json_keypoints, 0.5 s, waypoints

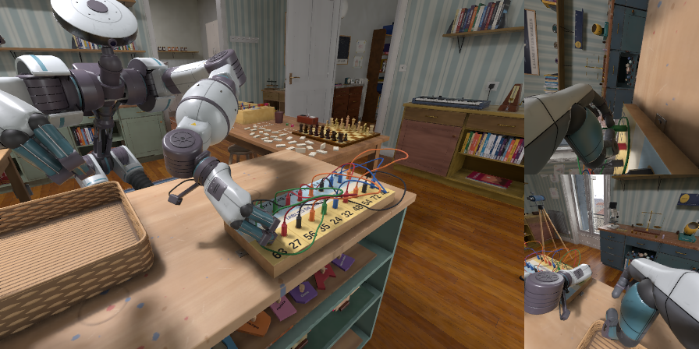R 763 -355 226, 3 48 -88, 100 -6 0, 12, tips 24 35 133, 26 81 136, 9 54 93. L 981 -132 69, 55 55 -63, -78 60 -16, 0, tips 24 -46 133, 30 -68 135, 9 -54 89. Camera 1193 -467 372, -53 74 -41, 82 58 -2
{"right": {"points": [759.9, -413.1, 331.2, 747.3, -354.6, 226.0, 779.2, -356.3, 226.1], "thumb": [24.1, 35.4, 133.1], "index": [25.7, 81.0, 135.6], "middle": [8.9, 54.5, 93.3]}, "left": {"points": [914.8, -198.1, 144.6, 973.0, -125.9, 67.8, 988.6, -137.8, 71.0], "thumb": [23.9, -46.0, 133.2], "index": [30.4, -67.7, 134.9], "middle": [8.8, -53.5, 88.7]}}

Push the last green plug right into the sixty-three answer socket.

{"right": {"points": [760.0, -413.4, 330.9, 747.4, -354.8, 225.8, 779.3, -356.6, 225.8], "thumb": [24.0, 35.0, 133.5], "index": [25.6, 80.9, 135.7], "middle": [8.9, 54.5, 93.4]}, "left": {"points": [915.0, -198.2, 134.2, 973.0, -125.9, 57.3, 988.9, -138.1, 60.6], "thumb": [26.1, -60.6, 125.5], "index": [30.2, -55.8, 128.0], "middle": [8.8, -53.9, 81.4]}}
